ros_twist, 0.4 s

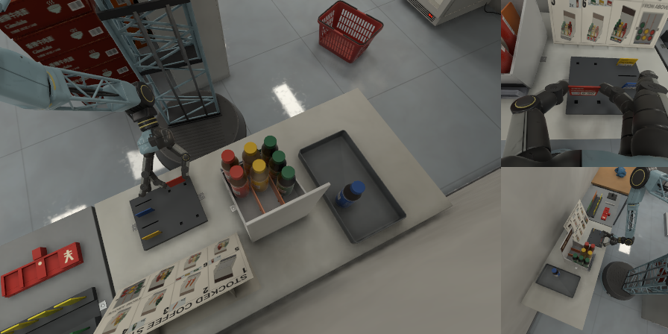R 559 -33 100, 81 13 -57, 17 -99 2, 53, tips 0 -40 176, 30 103 173, 0 37 178, -30 96 176. Base. Camera 913 184 902, -38 5 -93, 24 97 -4

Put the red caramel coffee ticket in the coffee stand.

twist: {linear: {x: -0.044, y: 0.265, z: 0.009}, angular: {x: -0.01, y: 0.01, z: 0.00}}
gripper: {position: 0.039}
thumb: {thumb_x: 0.000, thumb_y: 0.000, thumb_z: 0.000}
index: {index_x: 0.000, index_y: 0.000, index_z: 0.000}
middle: {middle_x: 0.000, middle_y: 0.000, middle_z: 0.000}
ring: {ring_x: 0.000, ring_y: 0.000, ring_z: 0.000}
cmd_vel: {linear: {x: 0.000, y: 0.000}, angular: {z: 0.000}}
